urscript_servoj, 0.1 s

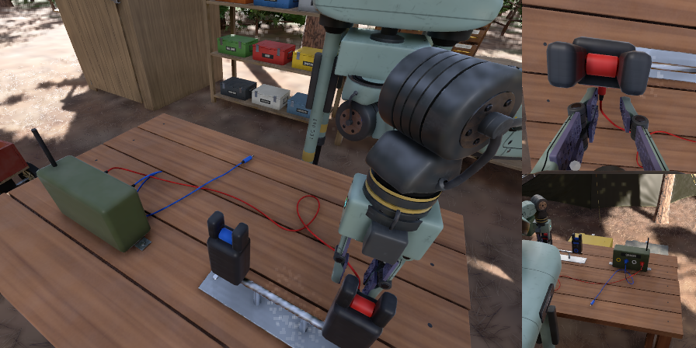R joints -58 109 71 100 68 102 133, 695 26 112, 3 0 -100, -3 -100 0, 30. Torso joints 551. Base. Camera 915 -39 434, -73 -26 -63, -36 93 4
servoj([-1.0047, 1.9073, 1.2479, 1.7524, 1.1947, 1.7863, 2.3240])
rq_move(192)
set_torso([0.551])
set_base([0.000, 0.000, 0.0000])

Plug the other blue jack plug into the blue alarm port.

servoj([-1.0199, 1.9679, 1.2400, 1.8335, 1.1243, 1.7484, 1.9867])
